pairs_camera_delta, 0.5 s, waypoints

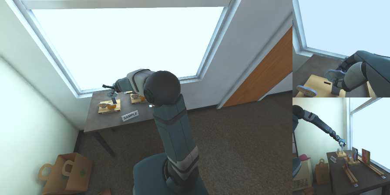R -269 -29 765, -52 62 59, -5 -71 70, 19, tips 15 30 124, 24 64 125, 7 64 125. Camera 664, 0 -70 -71

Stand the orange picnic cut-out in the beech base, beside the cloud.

position x=+21 y=-43 z=-19 rotation rx=-0.5 ry=+1.9 rz=+0.4 grip=+14 thumb thumb_x=+0 thumb_y=-7 thumb_z=+0 index index_x=+0 index_y=+7 index_z=+0 middle middle_x=+0 middle_y=+7 middle_z=+0
